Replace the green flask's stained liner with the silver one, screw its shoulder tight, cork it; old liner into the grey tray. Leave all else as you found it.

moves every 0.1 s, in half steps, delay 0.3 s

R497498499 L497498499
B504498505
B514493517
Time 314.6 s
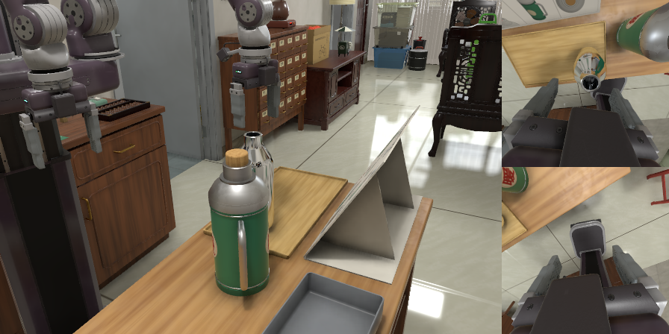C524 R414574424500600500426500432094e381456435 L501574473499600500426500432094e458465490

R497500499 L497498499 B528488532
B541483546
B549479555
B552478560
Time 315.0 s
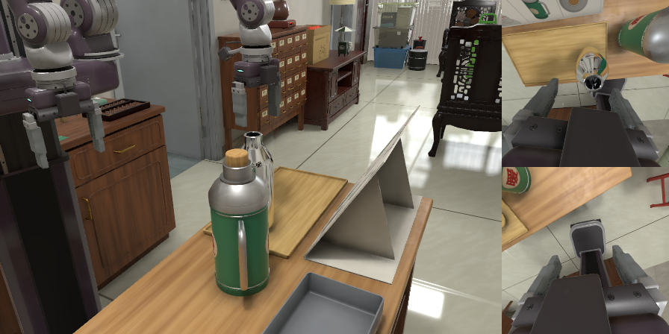C524 R417573423501600499429500430094e383456433 L502574475499600500429499430094e459465490

R501500498 B551479559
B546481553
B537484543
B524490528
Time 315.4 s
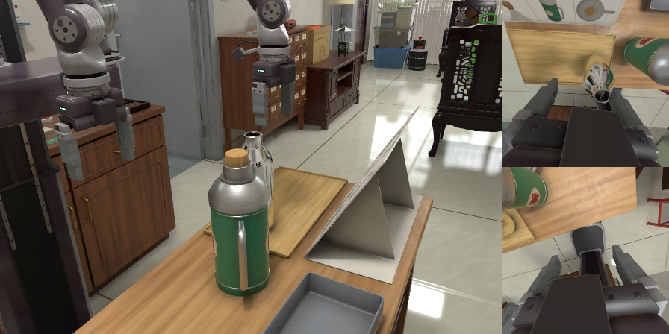C524 R437574411500600500441500419094e400456417 L512574476499600500441500419094e466465486

B510496512
hold
L494496504
hold
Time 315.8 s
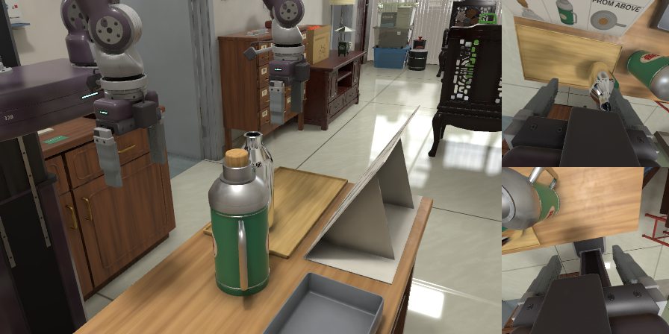C524 R451574406500600500451500413094e415456407 L519574480499600500451500413094e471464484

hold
hold
hold
hold
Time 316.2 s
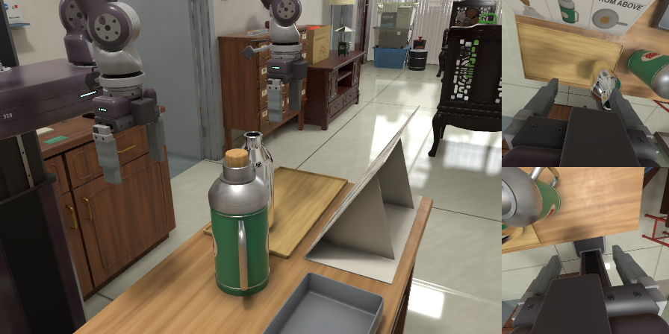C524 R450573408501600500451500413094e416456407 L518574481499600500451499413094e472465484

hold
hold
R515504493501498490495
R535510483500494480489
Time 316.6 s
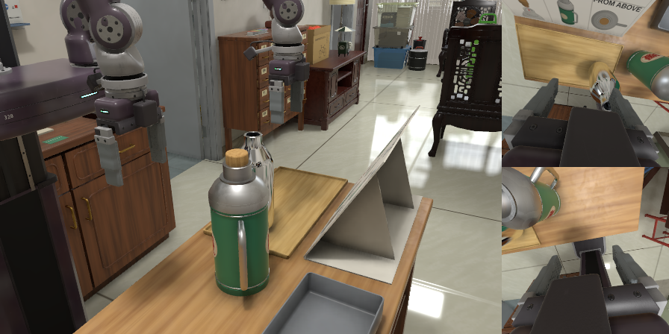C524 R451574407500600500451500413094e416456407 L518574480499600500451499413094e472465483

R546514478498490474500
R552516478497490468493 L496496494500502500497
R554520478495490464500 L486494475500508498500
R554522476493488464493 L474492450500516498493
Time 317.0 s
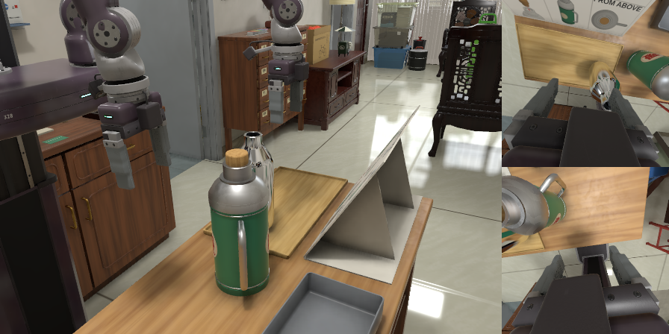C524 R456575405510600500454504411083e417457406 L518574480499600500451499413094e472465483

R550524476493486464500 L464490427500522498500
R548526476491488465494 L459488413500528498488
R546530478489488465500 L457488409500530500500
R543534481489488465493 L457488409500532502484
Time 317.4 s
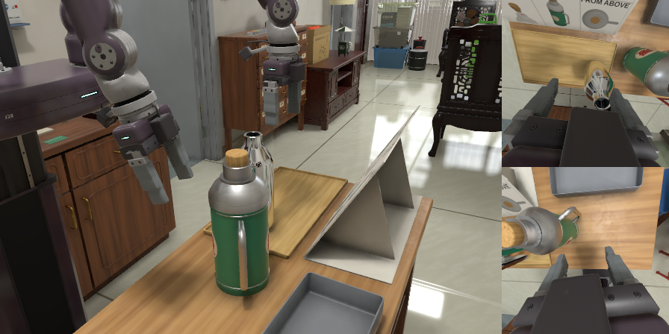C524 R468580400533594498464511408069e420462404 L515573473500600500444500417094e470463480

R537538483487488467500 L457488409498532502500
R531540486485488467494 L457488409498532500496
R525544490485490467500 L457488409498532500500
R519544492485490467494 L457488409498532500495
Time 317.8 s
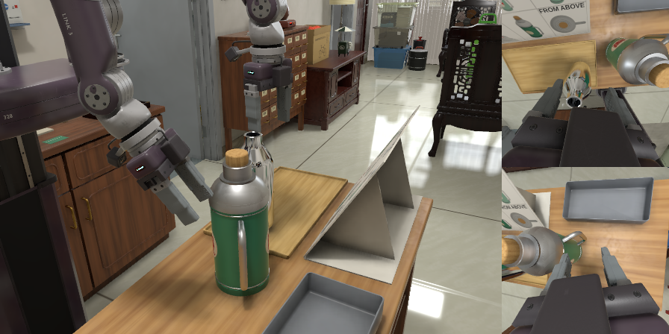C524 R478587396556583496475512404056e426472401 L506571454500600501426501432078e465460470

R514546495483488467500 L457488409498532500500
R508546497486486469500 L459488417500530502500
R502540502490480479500 L469490434500522502500
R498532506497470490500 L478494456498514500500
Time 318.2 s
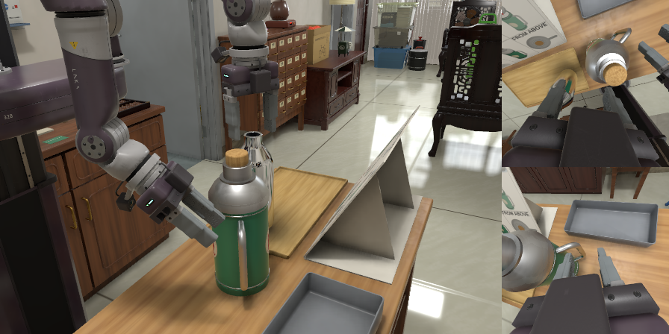C524 R484597393574567492485505401044e432488400 L498569434501600500413501451069e459459460

R497528508500466496500 L488496479498508500500
R497526508500466498500
R497520508500472500500 L498498500
R496512506502480500500
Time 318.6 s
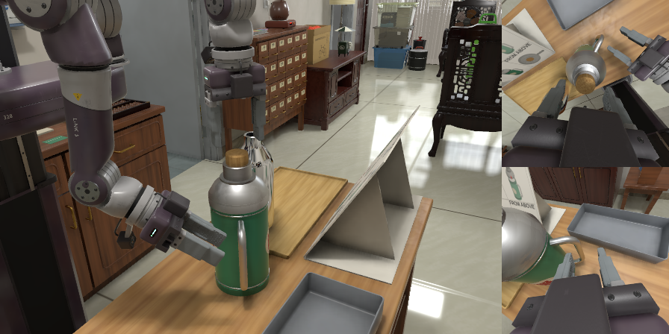C524 R485606394582557502503500400044e435503395 L492568422500600500406501465069e454459453

R496506502
hold
R498498502
hold
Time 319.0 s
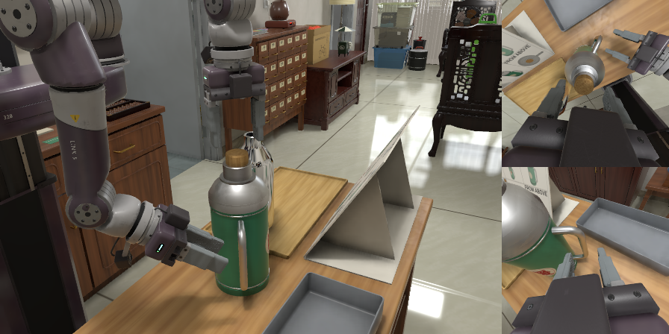C524 R485610395581557517520500402044e434508387 L492567422500600500406500465069e454459453

hold
hold
R498496500
L496498502
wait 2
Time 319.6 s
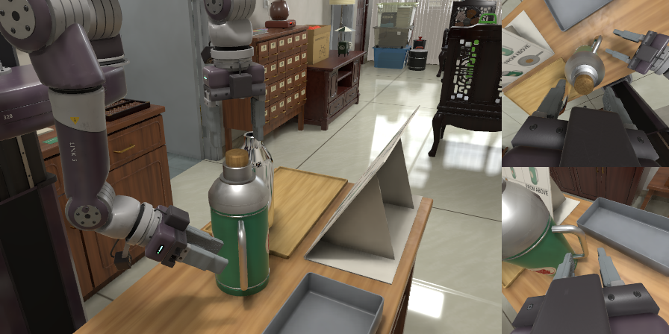C524 R485610395580557517520500402044e434509387 L492567422500600500406500465069e454459453

L498498500
hold
R506504504
R521514510498504500500
R533522513 L496508506
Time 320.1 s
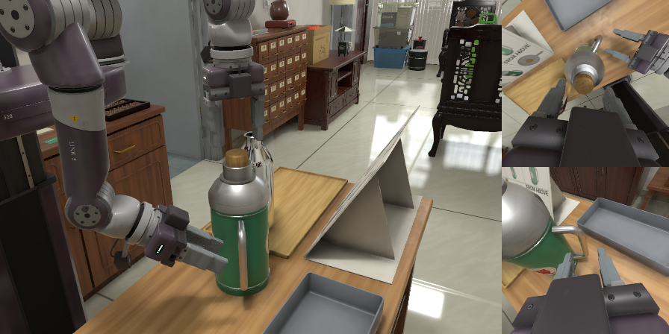C524 R485610395580557517520500402044e434508387 L492567422500600500406500465069e454459453

R537526513 L495528514500498500500
R535524509500498502500 L495540514
R529520508 L497540508
R518512505 L496530502
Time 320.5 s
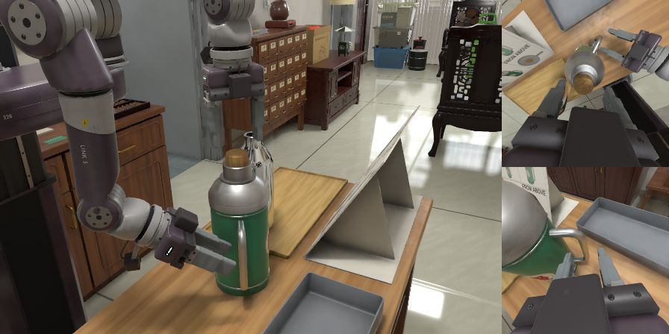C524 R489613396581557515519500402044e436512390 L491568422500600500406500465069e454460453

hold
L498500500
R496498500
R498500500500500498460 L498498502500500500460
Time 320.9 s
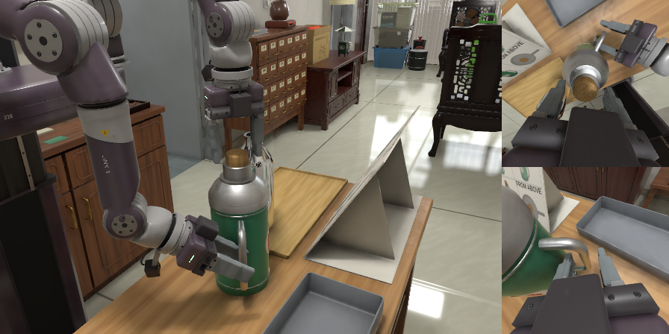C524 R496617398580558516520500402044e437517392 L491576424500600500407500464069e457464451

R498500500500500498460 L498498500500500500460
R498498500500500500460 L498498500500500500460
R498498500500500500486 L498498500500500500490
L498498500500500500490
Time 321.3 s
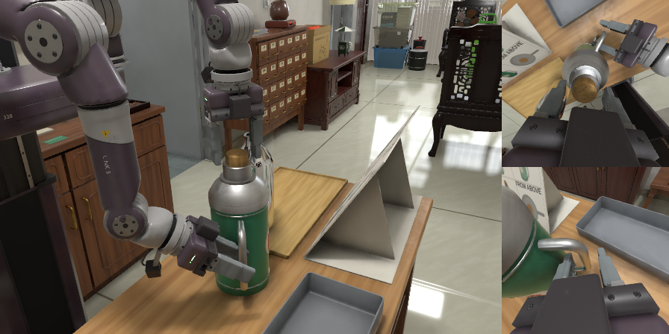C524 R496618398580557516520500402042e437517392 L491577424500600500407500464051e457464451

L498498500498500500490
L498486500
L498462500
L491448507500504498500
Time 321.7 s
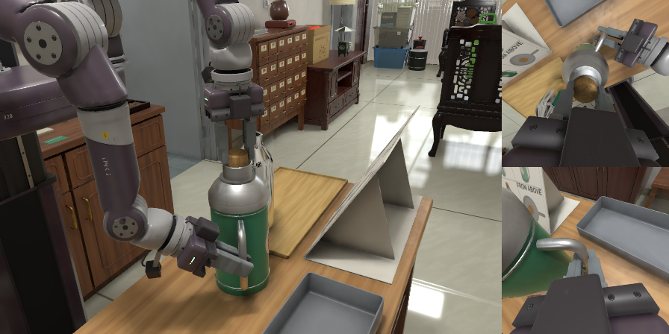C524 R496618398580557517520502402013e437517391 L491577424500600500407500464039e457464451

L477454518502512500500
L459472535502522500500
L436496553502532500500
L423518564500536502500
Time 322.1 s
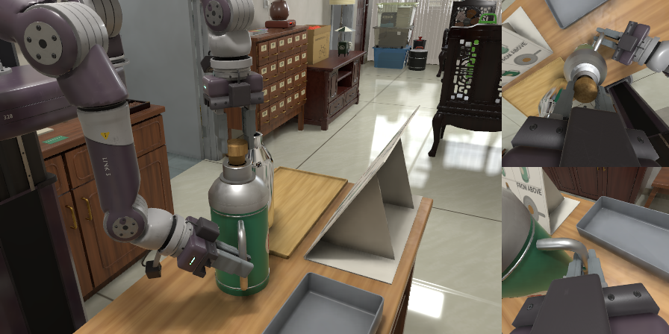C524 R496618398580557517520502402013e437517391 L491570424500600499406500466039e455460453

L421536566500536502500
L432554558502536500500
L444576547502538500500
L457590534502538500500
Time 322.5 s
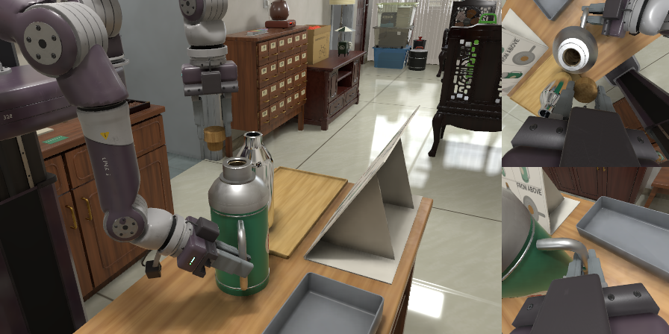C524 R496618398580557517520502402013e437517391 L481568433501600499401501483039e448453459

L470596522500536500500
L481600514500536498500
L489604509500538498500
L494604504500538498500
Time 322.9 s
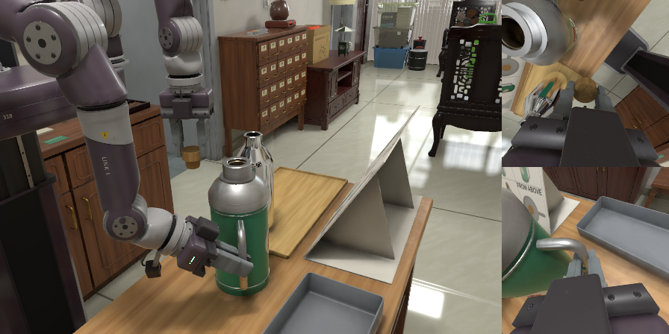C524 R496618398580557517520502402013e437517391 L466585445500600500401500515039e451460457

L496604502500536498500
L498602500498536498500
R500498500 L500600498498536498500
L500586498500530498500
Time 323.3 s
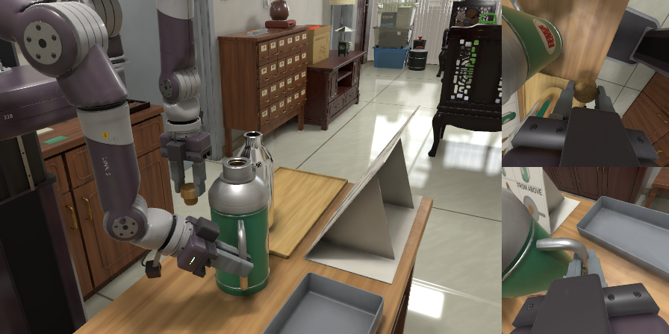C524 R496618398580557517520502402013e437517391 L464605447499600500408499539039e461480449

L498564498500524498500
L500536498498514498500
L500514500
hold
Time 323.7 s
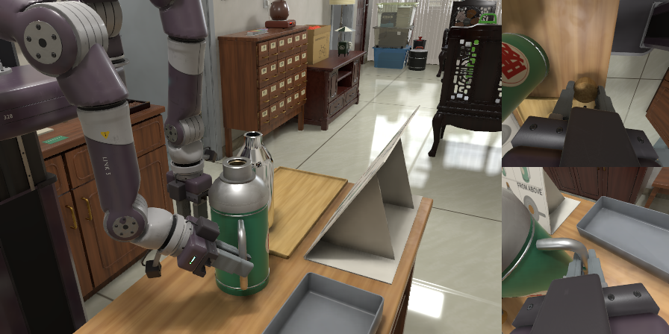C524 R496617398580557518520502402013e437517391 L464629447499600501423499564039e467502445

hold
hold
hold
hold
